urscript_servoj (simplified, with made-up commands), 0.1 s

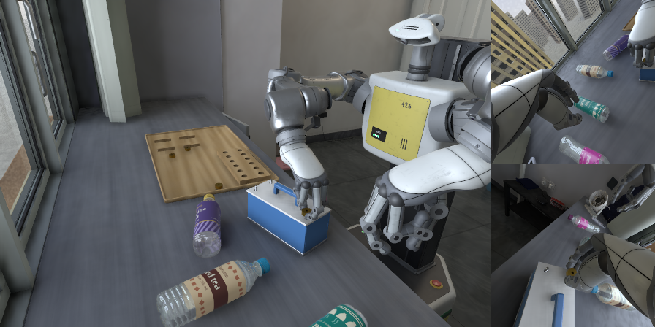R joints 99 15 -69 66 105 -60 -14, 661 229 114, 0 0 -100, 11 99 0, 15, tips 16 33 134, 25 63 135, 6 67 135, -11 46 60. L joints 86 77 -59 71 106 -76 -14, 721 484 232, 0 0 -100, -87 50 0, 24, tips 15 -31 134, 26 -70 135, 7 -71 136, -11 -43 71. Torso joints 482. Base. Camera 1076 702 521, -43 -79 -43, -88 48 0
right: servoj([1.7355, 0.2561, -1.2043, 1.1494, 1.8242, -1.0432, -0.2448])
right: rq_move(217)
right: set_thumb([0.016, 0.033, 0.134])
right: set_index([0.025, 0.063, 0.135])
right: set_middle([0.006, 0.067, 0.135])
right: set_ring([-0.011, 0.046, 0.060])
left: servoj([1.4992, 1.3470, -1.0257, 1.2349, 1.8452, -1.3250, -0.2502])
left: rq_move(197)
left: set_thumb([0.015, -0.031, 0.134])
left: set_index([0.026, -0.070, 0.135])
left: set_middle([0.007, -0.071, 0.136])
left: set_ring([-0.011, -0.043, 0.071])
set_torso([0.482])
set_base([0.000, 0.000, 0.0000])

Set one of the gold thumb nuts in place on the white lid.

right: servoj([1.7356, 0.2575, -1.2045, 1.1522, 1.8240, -1.0426, -0.2429])
right: rq_move(255)
right: set_thumb([0.012, 0.043, 0.132])
right: set_index([0.025, 0.059, 0.133])
right: set_middle([0.006, 0.062, 0.133])
left: set_middle([0.007, -0.070, 0.136])
set_base([0.000, 0.000, -0.0001])
